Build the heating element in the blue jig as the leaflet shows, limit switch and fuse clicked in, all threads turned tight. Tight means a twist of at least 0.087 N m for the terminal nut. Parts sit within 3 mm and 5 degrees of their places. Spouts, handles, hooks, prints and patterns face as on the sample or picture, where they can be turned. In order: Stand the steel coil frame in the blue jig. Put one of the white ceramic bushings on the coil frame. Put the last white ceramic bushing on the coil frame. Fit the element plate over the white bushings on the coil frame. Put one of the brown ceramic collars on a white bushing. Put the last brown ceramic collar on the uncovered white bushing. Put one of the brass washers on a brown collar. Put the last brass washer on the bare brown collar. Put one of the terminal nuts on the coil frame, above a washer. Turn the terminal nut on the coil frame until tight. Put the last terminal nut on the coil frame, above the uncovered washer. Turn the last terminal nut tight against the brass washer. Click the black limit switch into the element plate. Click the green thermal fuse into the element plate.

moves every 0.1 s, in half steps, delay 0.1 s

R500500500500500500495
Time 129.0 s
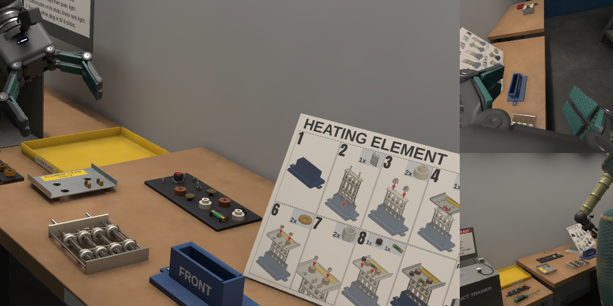C520 R446585525562559449422540451112e412461477

R500504504499496506500
R499510513495492516482
R499524528492484532500
R500538545486472553481e576544476
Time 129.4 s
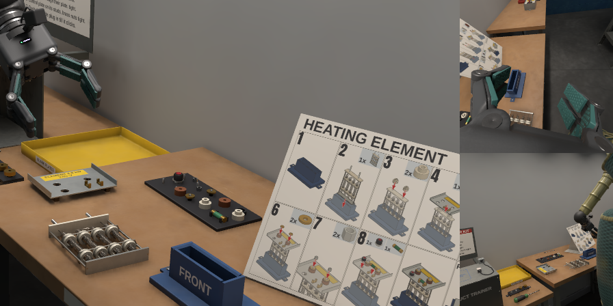C520 R446587527559563450422531447093e413462476

R500546554483464565500e595562476
R500550557482462571481e601574485
R498550560484460572500e602584495
R499552563487458574485e599592500
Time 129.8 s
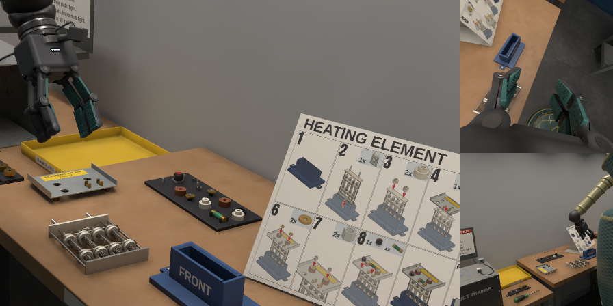C520 R446598541533582454438482423064e437479473

R499552563492456573500e595598502
R499552563500452573491e591606502
R497552562506450570500e584610500
R497552562512450568494e576614502
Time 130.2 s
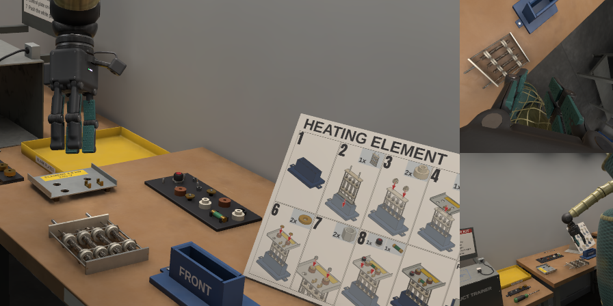C520 R445609554502591458486458410044e457501474

R497552562519450568500e571620499
R497550562524450567495e564624500
R498550560524452564500e556624509
R499554556523456561500
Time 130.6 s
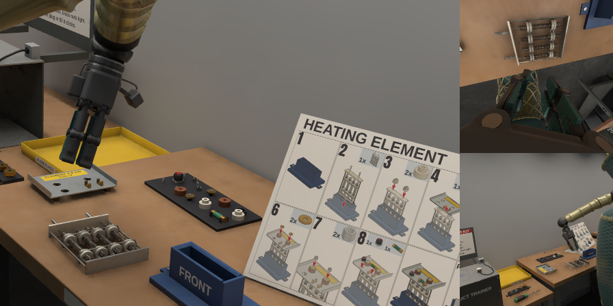C520 R445619566475590466533475409032e467520475

R499558544519466549500
R498558527512478531500
R496550514508488514500
R496540507504496505497
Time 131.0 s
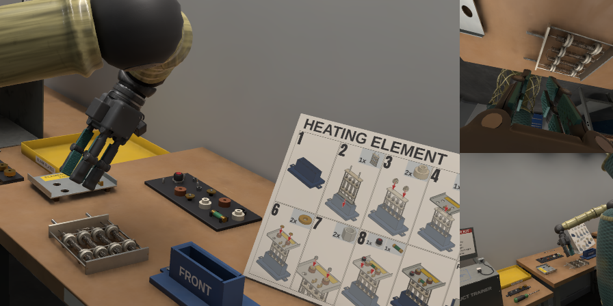C520 R445632574455583467557499418032e475544481

R499526502502500501497
hold
hold
hold
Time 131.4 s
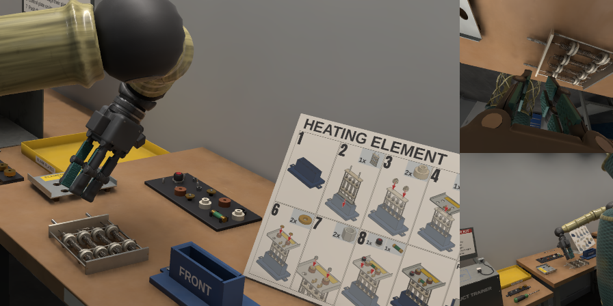C520 R445636574454583468558500418029e476546481

hold
hold
R500516500500500500493
R500530500500498500485e504522505
R500540500
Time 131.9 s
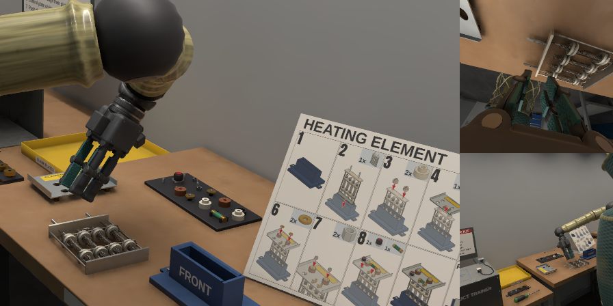C520 R445638574454583468558500418021e476548482

R500542500
R498538499
R497532501
R497528501
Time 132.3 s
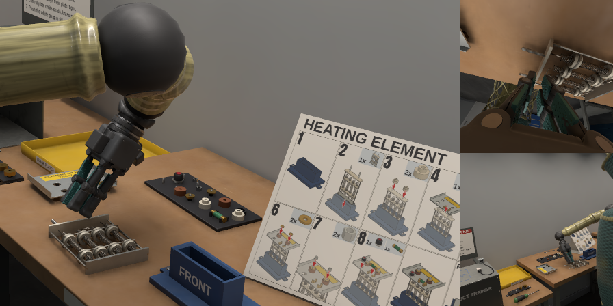C520 R445645574455583467558500419014e476552483

R500526500
R500520500500500500500
R500514500
hold
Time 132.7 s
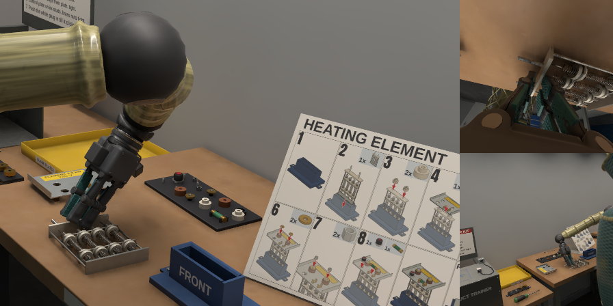C520 R445651574454583467558500419014e477555485

R500502500
R500500500500500500486
hold
hold
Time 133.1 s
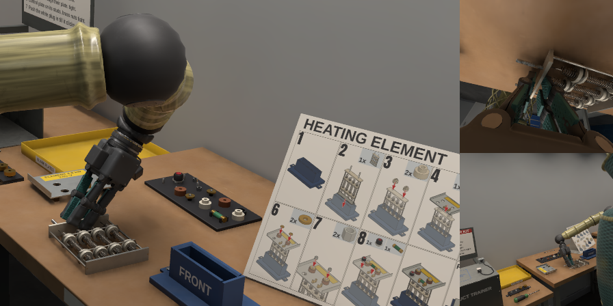C520 R445652574454583467558500419005e477555485

hold
hold
hold
R500482500e500498496
R500464500500502500500e499484490
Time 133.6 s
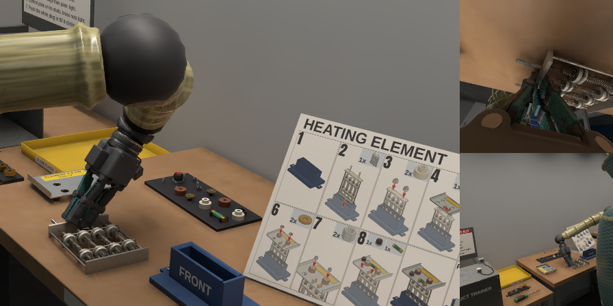C520 R445652574454583467558500419005e477555485

R502442497497514498500e497468482
R506430494491528495500e497458467
R511442490488544493500
R516464486486554492500
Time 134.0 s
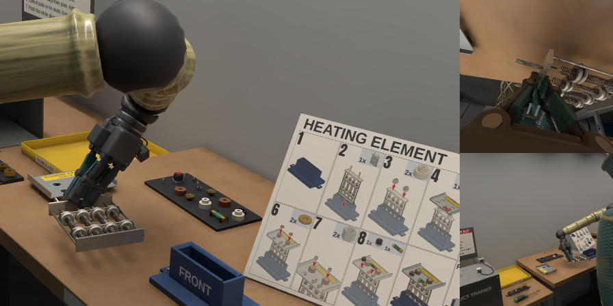C520 R446638573451583474540495409005e476547477

R517478484485560491500
R517482484485560491500
R516480486485560491500e493468451
R516482486485560491500e492470453
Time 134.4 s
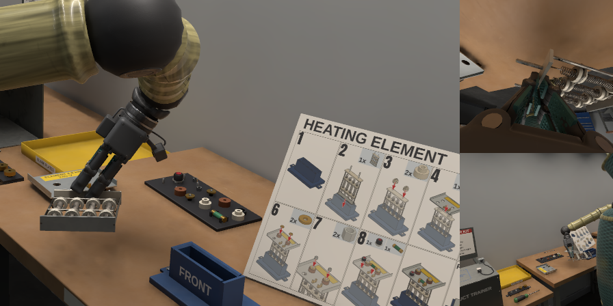C520 R450634570447584489494484401005e475540466

R517482484485560491500e488464455
R517482484485560491500e485458456
R517480484485560491500e483456459
R517480484484560492500
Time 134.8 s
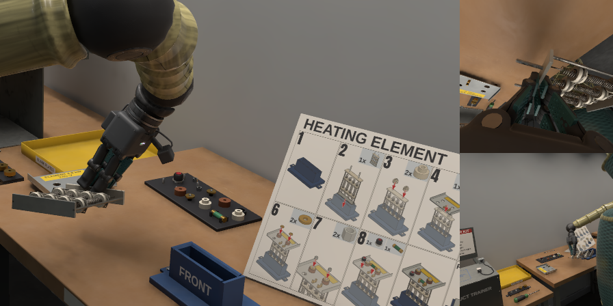C520 R454631566452587504450476417005e472531456

R517482484484560495500
R517482484485560498500
R517480484485560502500
R517480484487560506500e482470468
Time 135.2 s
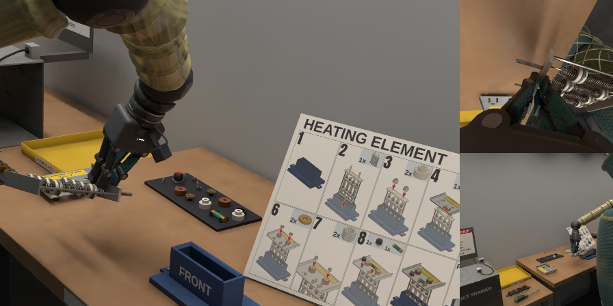C520 R457628563457589515421471446005e469524450

R517480484488560509500e483476463
R517480484490560513500
R516480486489558517500
R517480484490558520500
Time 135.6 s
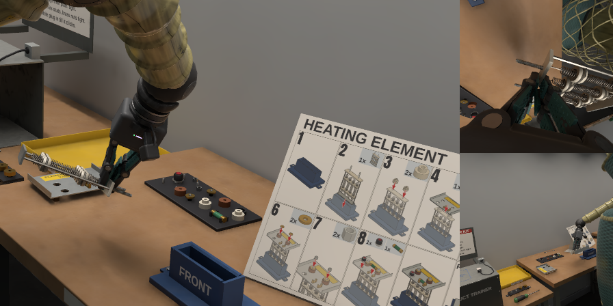C520 R461623560460587529409460495005e463516440

R517482484495558520500
R515482483495558520500
R515482483494558522500
R516480486495558520500
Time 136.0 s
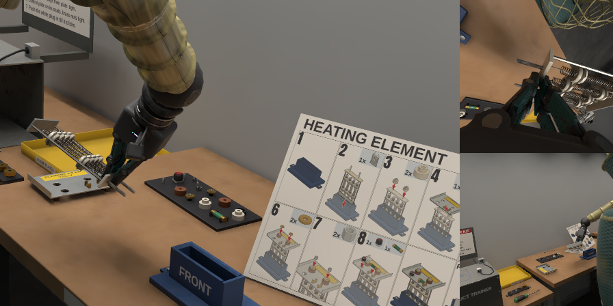C520 R465620556463583542423447536005e459512432

R516480486495558520500e477480465
R516480486496558521500
R517482484496558521500
R517482484495558520500
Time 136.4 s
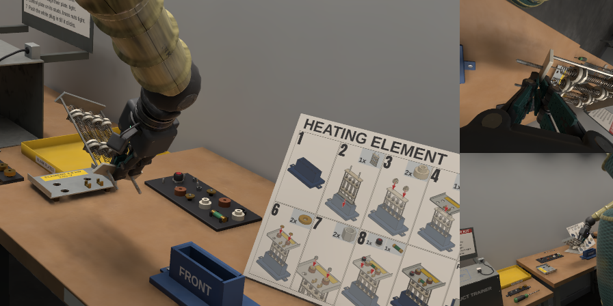C520 R468616553471579553451440563005e455508427

R516480486496558521500
R514480485499556525500
R517482484501554529500
R517484484505550534500
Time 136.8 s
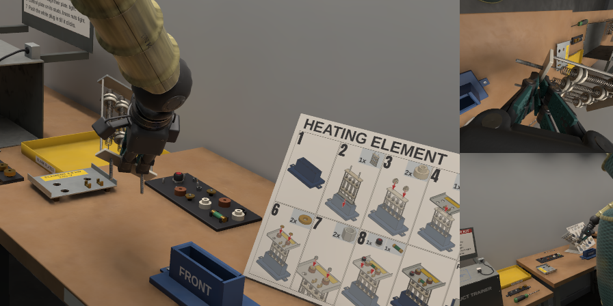C520 R472612549483576563500436577005e447499423

R517484484508546540500
R518486483511544542500
R519488481511544542500
R519488481510542544500
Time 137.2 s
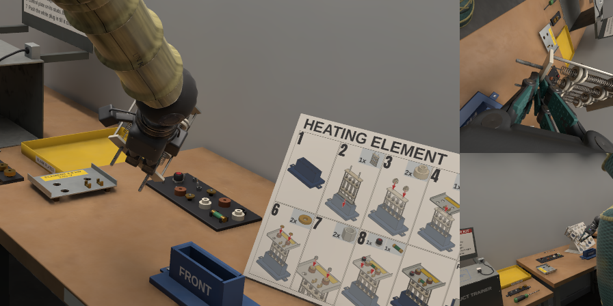C520 R476610546485568572541438567005e446502415

R518486483512542545500
R518488483511542542500
R518488483511544542500
R518488483510544544500
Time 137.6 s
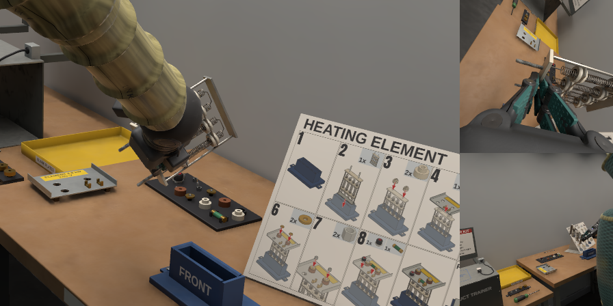C520 R480608542489557582578454543005e445509405

R518488483512540545500
R518486483514538546500e492544448
R519488481514536546500e491544450
R520488479514534549500
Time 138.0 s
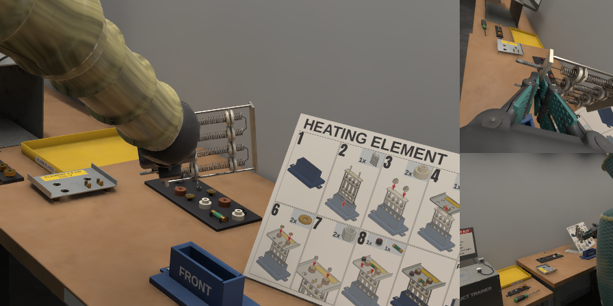C520 R485605537497545589599489509005e443518393

R519488481516532550500
R518486483516528550500
R518486483517526553500
R519486481520524555500
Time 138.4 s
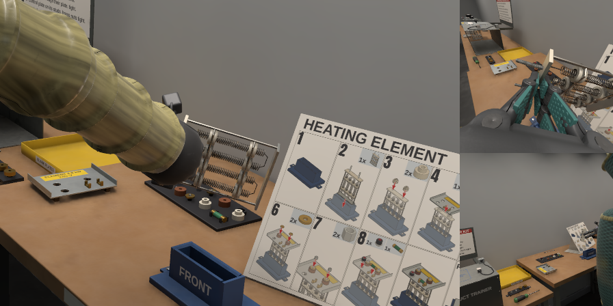C520 R489603533502534594595530488005e441524386

R519488481521522553500
R519488481522520551500
R519486484524520552500
R519486484523520554500
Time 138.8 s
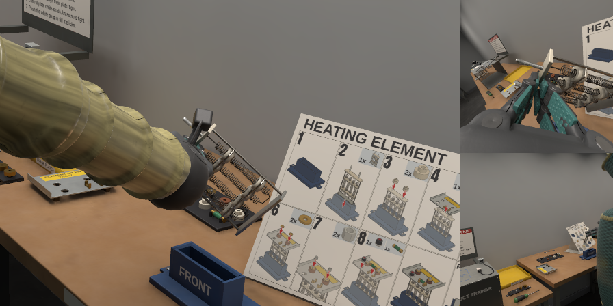C520 R493600529506519598571568483005e439533380

R519488481521520553500
R517488480521520553500
R519488481523520554500
R519488481523522554500e483562463
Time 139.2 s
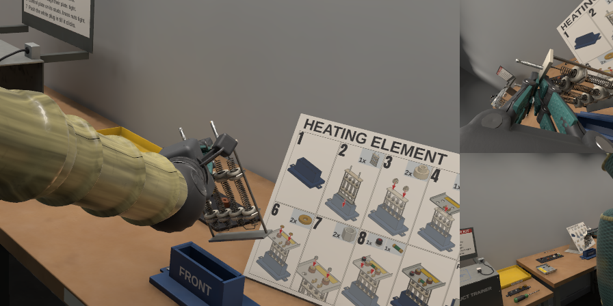C520 R498598525515507599534593488005e437541374

R518494483521520550500e483564463
R515502483519518545500e486552473
R511514490513512529500
R504522498
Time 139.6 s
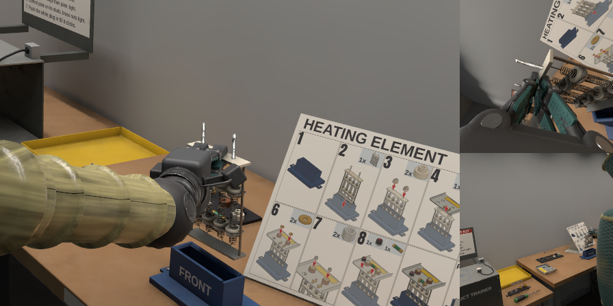C520 R501599521526501597501600499005e435551369

R499516502502502501500
R497504501
hold
hold
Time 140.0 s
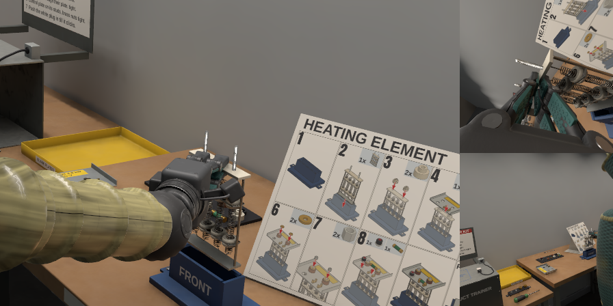C520 R501601521527500596500600500005e435553369

hold
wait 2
R498498503
hold
hold
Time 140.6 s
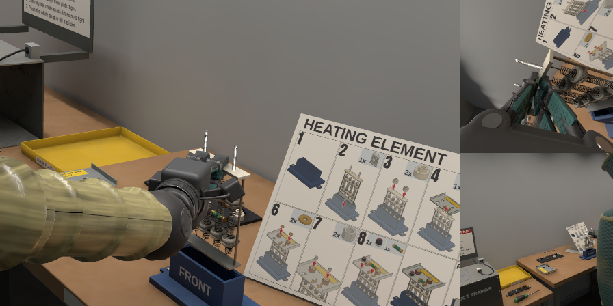C520 R501601522527500596500600500005e435552369

hold
R497504498499500502500
R494510494
R496510495
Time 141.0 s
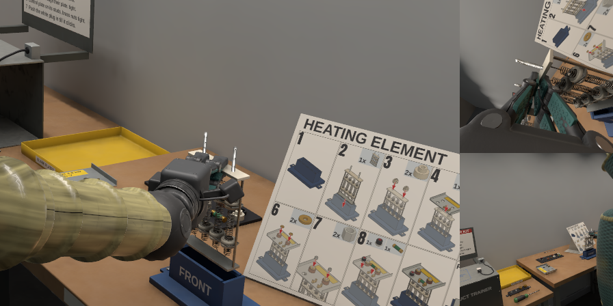C520 R501603521527501596499600499005e435553368

R498510499500498500500
R499510502
R499512502
R497518501
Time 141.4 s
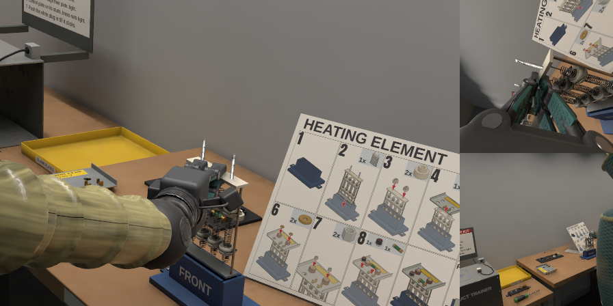C520 R501605521526501597499600499005e435552369

R499524502
R500536500
R499538502497500501500
R497536501
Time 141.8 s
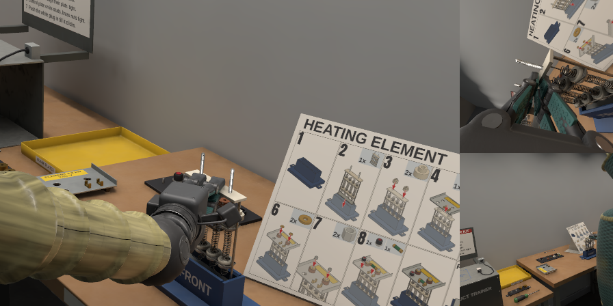C520 R501613521526501597499600499005e438554371

R500532500
R500524500
R500516500
R498508499
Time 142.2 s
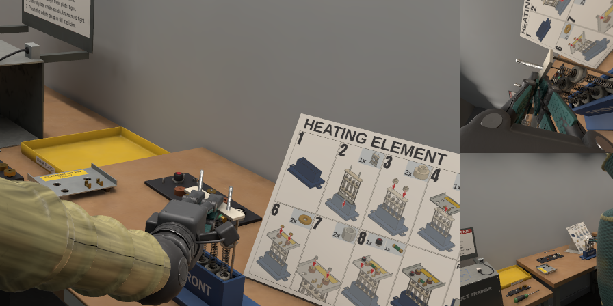C520 R501618521526502597498600499005e441554374

hold
hold
R500500500
R500500500498500499510
R500500500498500499508
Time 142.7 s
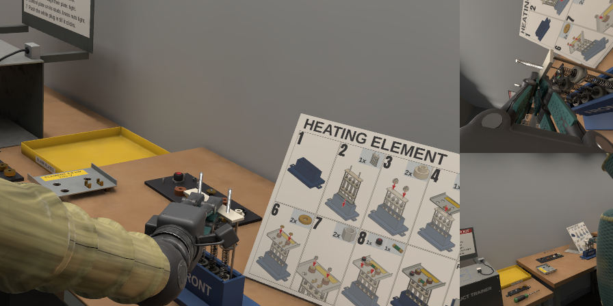C520 R501618521526502597499600499005e441554374

R498500499
R497500501
R498500499
R496500488
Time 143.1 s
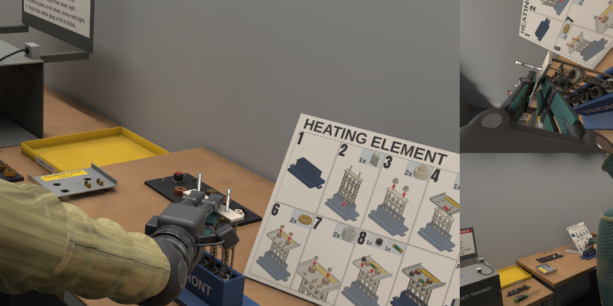C520 R501619521526502597499600498014e440554373

R491498473
R488492462
R488484459e442548441
R491462473e440566442
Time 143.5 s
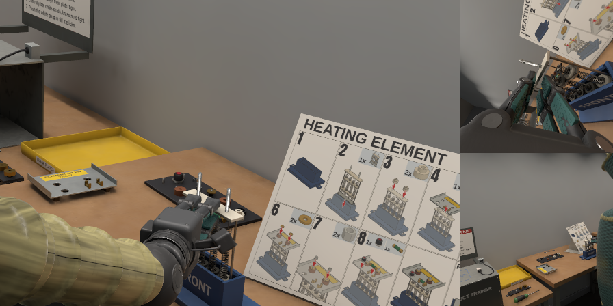C520 R499618514526502597499600498014e432561364

R490442494498500499505e450560455
R474448526489500491500e480524483
R459468547482498484512e503492502
R462486547482498487500
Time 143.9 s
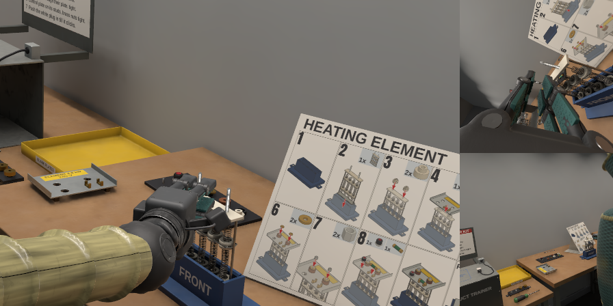C520 R495608515526506596504600493023e426567360

R474496531489498491500
R483502520493500493500
R486502515494500494500
R486504515493500496500e509492508
